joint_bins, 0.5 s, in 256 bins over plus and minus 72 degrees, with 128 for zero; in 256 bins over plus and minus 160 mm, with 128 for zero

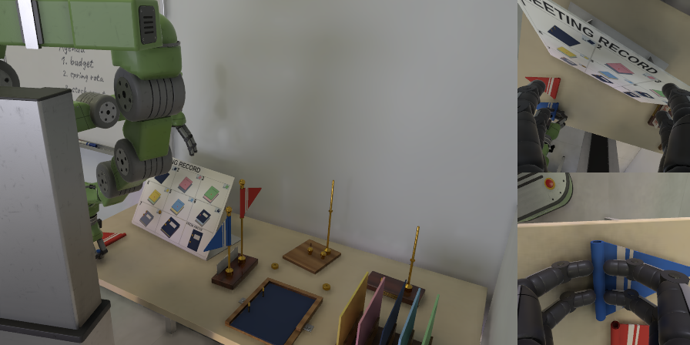R joints -53 19 26 24 22 -70 1, 383 212 3, 6 15 -99, 34 93 16, 9, tips 18 -18 130, 18 8 130, -18 7 130, -18 -17 131. L joints -21 45 34 28 129 135 -119, 636 -17 333, 0 0 -100, 0 -100 0, 126, tips 18 74 147, 18 -74 147, -18 -74 147, -18 74 147. Torso joints 844. Base. Camera -736 -575 815, 92 16 -36, 18 -98 2

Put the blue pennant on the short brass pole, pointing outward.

128 127 129 128 128 127 128 0 128 132 126 128 126 125 128 125 125 128 132 126 128 128 128 128 128 128 128 255 128 128 128 128 128 128 128 128 128 128 128 128 128 128 128 128
